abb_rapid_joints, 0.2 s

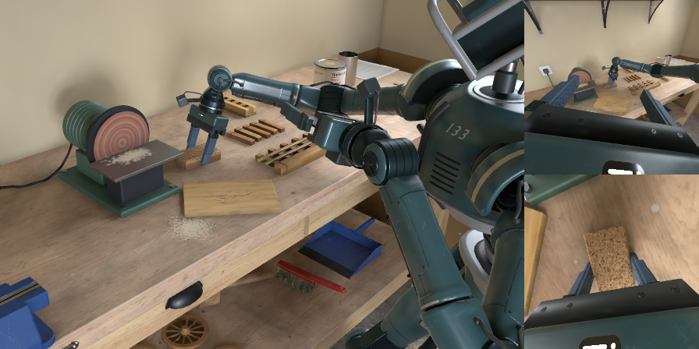R joints 60 46 -38 61 -111 87 -36, 603 -412 19, 28 21 -94, 61 -79 1, 61. L joints 52 57 -23 136 -83 41 -15, 370 75 333, 37 -93 -7, -89 -33 -31, 110. Torso joints 360. Camera 511 986 711, -5 -88 -47, -100 4 3
T_ROB_R: MoveAbsJ [59.7,46.1,-37.7,60.8,-111.3,86.9,-35.8], vmax, fine, tool0;
T_ROB_R: g_MoveTo 61.3;
T_ROB_L: MoveAbsJ [52.5,57.4,-23.1,136.4,-82.8,41.1,-15.0], vmax, fine, tool0;
T_ROB_L: g_MoveTo 110.0;
Set_torso [359.8];

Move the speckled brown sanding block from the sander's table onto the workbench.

T_ROB_R: MoveAbsJ [59.5,46.1,-37.7,60.8,-111.4,86.7,-35.8], vmax, fine, tool0;
T_ROB_R: g_MoveTo 88.3;
